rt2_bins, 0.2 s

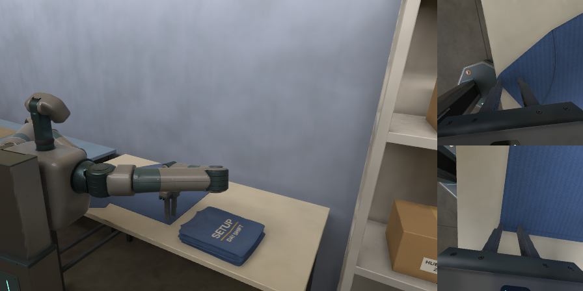R 422 -342 833, -1 0 -100, 99 -15 -1, 40. L 378 174 833, -1 0 -100, 99 -15 -1, 44. Base. Camera -742 -955 1664, 90 29 -32, 32 -95 5

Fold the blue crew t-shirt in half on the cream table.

0 128 128 124 128 128 128 175 128 128 124 128 128 128 167 128 128 128
